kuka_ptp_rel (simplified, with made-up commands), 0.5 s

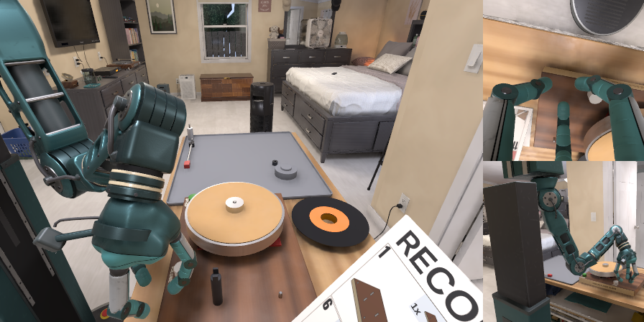R joints 33 15 114 -42 -110 -126, 352 -258 96, 0 0 -100, 32 95 0, 37, tips 0 -27 153, 23 13 153, -23 13 152. Torso joints 789. Base. Camera 462 -495 423, 6 88 -47, 100 -7 -1

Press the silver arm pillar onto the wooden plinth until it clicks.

PTP_REL {A1 -0.61, A2 0.61, A3 -1.50, A4 -0.27, A5 0.21, A6 0.71}
GRIP(36.9)
SET_base({forward 17.1, left 0.0, turn_left -0.02})
